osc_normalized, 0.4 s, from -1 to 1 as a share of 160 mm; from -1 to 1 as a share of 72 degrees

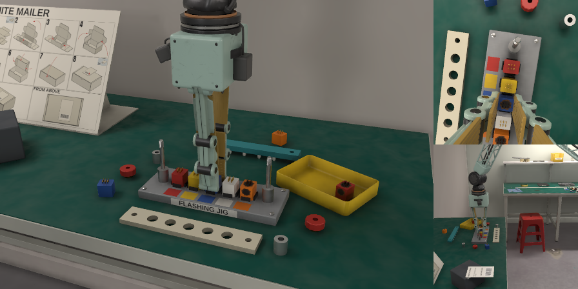R 736 -399 50, 0 0 -100, 100 1 0, 25. Camera 109 -652 416, 84 33 -42, 36 -93 -1

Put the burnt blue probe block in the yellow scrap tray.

[0.000, 0.000, 0.059, 0.000, 0.000, 0.000, 0.77]
